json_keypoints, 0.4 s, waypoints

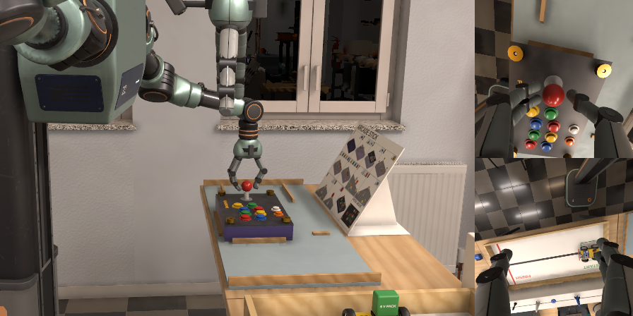R 330 -398 534, 0 0 -100, 0 100 0, 126, tips 0 -75 146, 12 74 147, -12 74 147. L 357 673 110, 0 0 -100, 96 28 0, 39, tips 0 28 146, 12 -28 147, -12 -27 147. Base. Camera 357 -1232 649, -2 97 -23, 100 2 2
{"right": {"points": [330.1, -398.3, 654.3, 329.9, -471.5, 534.4, 329.8, -325.4, 534.2], "thumb": [0.0, -74.9, 145.6], "index": [11.5, 73.7, 146.7], "middle": [-11.5, 73.7, 146.7]}, "left": {"points": [356.8, 673.0, 230.0, 385.2, 681.2, 110.1, 328.9, 664.9, 109.9], "thumb": [0.0, 28.4, 145.8], "index": [11.5, -27.5, 147.2], "middle": [-11.5, -27.1, 146.8]}, "base": [0.0, 0.0, 0.000]}

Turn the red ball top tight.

{"right": {"points": [330.0, -398.9, 654.1, 329.9, -472.0, 534.2, 329.8, -325.9, 534.1]}, "left": {"points": [357.1, 673.6, 229.6, 379.1, 677.6, 109.6, 335.3, 669.3, 109.6], "thumb": [0.0, 20.4, 145.8], "index": [11.5, -18.3, 147.2], "middle": [-11.5, -20.5, 146.8]}, "base": [-0.2, 0.0, 0.000]}
